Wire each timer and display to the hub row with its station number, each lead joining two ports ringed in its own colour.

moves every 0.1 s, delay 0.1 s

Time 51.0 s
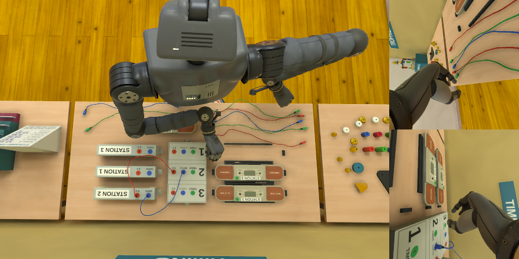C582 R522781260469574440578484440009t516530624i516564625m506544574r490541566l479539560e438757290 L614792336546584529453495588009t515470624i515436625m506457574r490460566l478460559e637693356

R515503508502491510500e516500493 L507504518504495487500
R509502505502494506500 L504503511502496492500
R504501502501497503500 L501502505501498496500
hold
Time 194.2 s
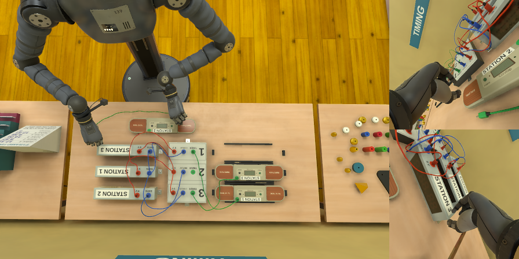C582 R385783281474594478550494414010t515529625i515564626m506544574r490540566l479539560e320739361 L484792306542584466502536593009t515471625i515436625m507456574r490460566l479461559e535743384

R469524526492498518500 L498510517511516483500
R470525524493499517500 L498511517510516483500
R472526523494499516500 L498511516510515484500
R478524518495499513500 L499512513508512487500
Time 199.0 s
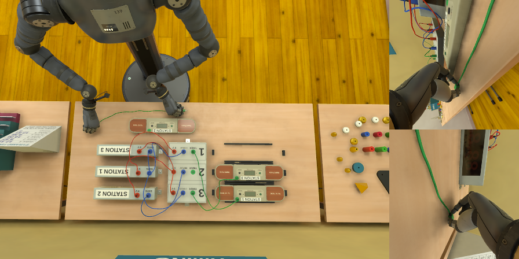C582 R361812297440570463553500415005t515533624i515562626m506544574r490540566l479539560e319741379 L484812323571571501498500600005t515467625i515437626m507457574r490460566l479461559e518753383

Rt500504500i501492499 Lt500495500i501507500
Rt500500499 Lt500498499i501507499
Rt501510496i503485495m500500499r500500498l500500499 Lt501489496i502514495m500500499r500500499l500500499
Rt503521491i505475489m501500497r500500497l500500497 Lt503478491i505524490m500500497r500500497l500500497
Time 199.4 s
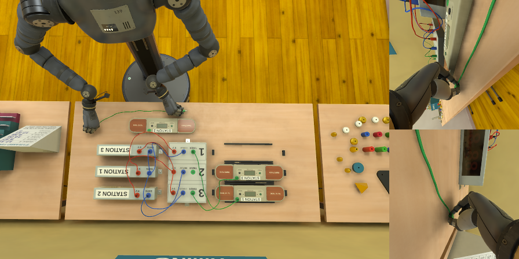C582 R361812297440570462553499415002t515535625i515559627m506544574r490540566l479539560e319741379 L484812323571571501498500600000t515463625i515440627m507457574r490460566l479461559e518753383

Rt503529487i506469484r500500497l501500497 Lt504470486i506531484l501500497
Rm500500497r500500497 L500502501m500500497r500500497
Rm500500497r500500497l501501497 Lm500500497r500500497l501499498
Rt504527488m500500497r500500497 Lm500500497l501500498
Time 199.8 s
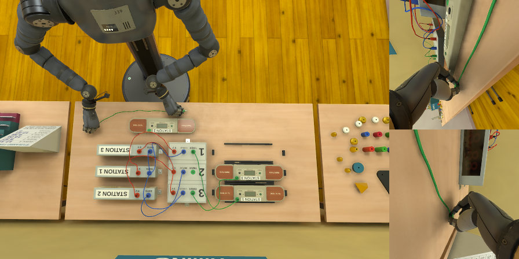C582 R361812297440570462553500415000t515536623i516556626m507544571r490540563l479539557e319741379 L484812322571571501498500600000t515462624i516441626m507456571r490460563l479461556e518753383

Rm500500497r500500497l500500498 Lm500500497r500500497l500500498
Rm500500497r500500497l500500498 Li506531485m500500497l500500498
Lm500500497r500499497l500500498
R500499502m500500497r500501498l500501498 L499499501
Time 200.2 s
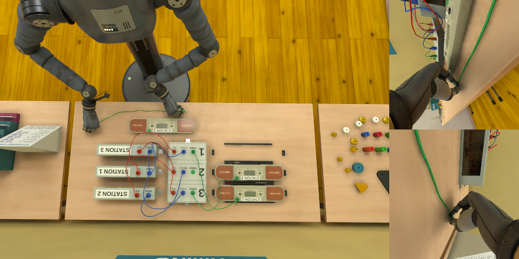C582 R361812297440570462553500415000t514536623i516556626m506544567r490540560l479539554e319741379 L484812322571571501498500600000t515462624i516441626m507456567r490460559l479460554e518753383

R502495502 L497494500m500500497l500499498
R506485501501501499500t505524490i505474487m500500497r500501498 L496483497500500501500t503475489i505528487r500499498
R512475501501501497500t504517494i503482492m500501498l500501499e495495496 L496473492499499504500t502483494i503520492m500499498e505495493
R518465502501502493500t503512496i502486495m500501498r499501499e495494496 L498463485497497508500t501487495i502516494r499499499l500499499e509493490
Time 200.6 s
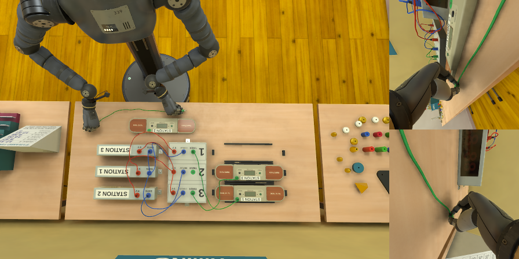C582 R362809297440571464552500415000t515536623i516556626m507544564r491541557l479540552e319741379 L482808322570571501498500600000t515462624i516441626m507456564r490459557l478460552e518753382

R524459501502504489500l500501499e497497497 L501455477496496511500r499498499
R528458501503506484500r499502499e502502496 L507454470494495515500t502486495
R532460500503507481500e506506496 L511456464492493519500
R534465500503508479500e511510496 L513459460492493521500
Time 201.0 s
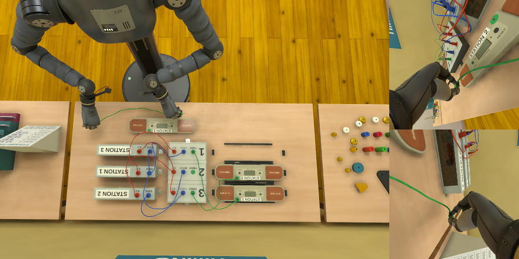C582 R373792298451581469546494412000t516536624i516557626m507545562r490542556l478542551e318739378 L483790312557582500492506600000t515463624i516442626m507455563r490457556l478459551e523749378

R535469500503508478500 L513463459491493522500
R535475500504508478500 L514470459491492523500
R535479500504508478500 L514475458491492523500
R534484501503508477500 L514480458491492522500
